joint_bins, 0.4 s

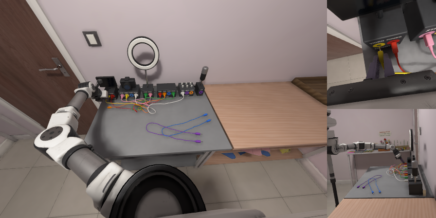R joints -63 88 98 57 82 50 9, 907 371 849, 54 -2 -84, -3 -100 0, 12. Torso joints 622. Base. Camera 249 -7 1413, 67 -6 -74, -9 -100 0

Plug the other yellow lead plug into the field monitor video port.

144 125 124 102 123 131 140 0 128 128 128 128
